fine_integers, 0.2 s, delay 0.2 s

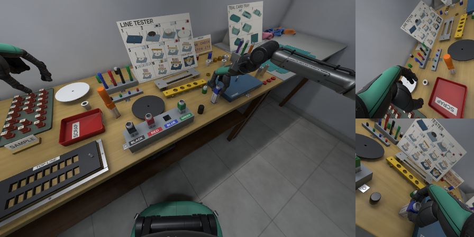R 612 -203 76, -1 0 -100, 84 54 -1, 21, tips 15 28 124, 24 64 126, 6 64 125, -10 40 64, -21 39 58. L 491 418 207, 0 0 -100, -98 19 0, 47, tips 15 -16 125, 24 -78 126, 7 -78 126, -10 -40 66, -22 -39 60. Base. Camera 169 -2 424, 62 -2 -78, -3 -100 1
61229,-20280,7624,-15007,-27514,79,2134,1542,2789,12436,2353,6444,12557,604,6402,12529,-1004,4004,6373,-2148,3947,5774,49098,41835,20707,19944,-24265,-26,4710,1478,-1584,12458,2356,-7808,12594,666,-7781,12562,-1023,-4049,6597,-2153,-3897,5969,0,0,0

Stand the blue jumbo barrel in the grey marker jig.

61246,-20222,8636,-15008,-27514,76,634,1635,4555,11942,2275,5438,12257,612,5502,12230,-999,4000,5964,-2064,3997,5504,49090,41838,20715,19944,-24265,-24,4707,1484,-1589,12459,2353,-7814,12591,663,-7786,12558,-1024,-4045,6580,-2126,-3901,5975,-3,-1,0
